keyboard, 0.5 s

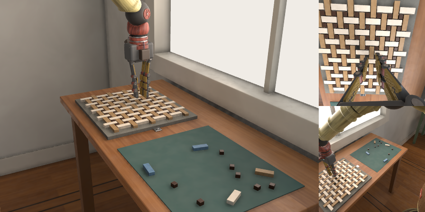R -72 406 1144, 0 100 1, 83 -1 55, 21. Camera 469, 0 38 93, 100 0 0

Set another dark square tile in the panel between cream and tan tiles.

> d65 r3 s90 q13
